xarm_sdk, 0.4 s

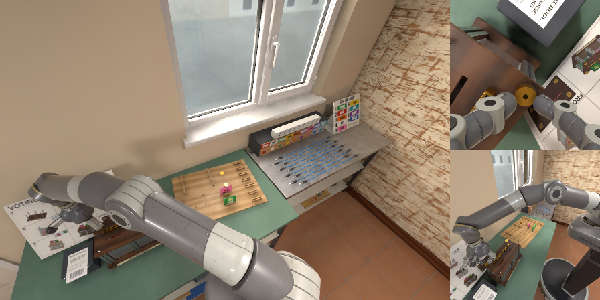R 430 653 195, 0 0 -100, 61 79 0, 18, tips 0 -22 176, 30 121 160, 0 19 178, -30 125 157. Base. Camera 21 144 963, 71 -11 -70, -15 -99 0
arm.set_servo_cartesian([430.4, 653.3, 194.7, -180.0, -0.3, 142.1])
arm.set_gripper_position(99)
arm.move_thumb(0.0, -21.6, 176.1)
arm.move_index(30.3, 121.5, 159.9)
arm.move_middle(0.0, 19.4, 178.1)
arm.move_ring(-30.3, 125.0, 156.8)
base.move(0.0, 0.0, 0.0)

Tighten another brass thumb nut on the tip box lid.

arm.set_servo_cartesian([430.4, 652.7, 194.3, -180.0, -0.3, 163.6])
arm.set_gripper_position(48)
arm.move_thumb(0.0, -18.3, 175.7)
arm.move_index(30.3, 124.5, 156.7)
arm.move_middle(0.0, 16.8, 178.2)
arm.move_ring(-30.3, 125.0, 156.7)
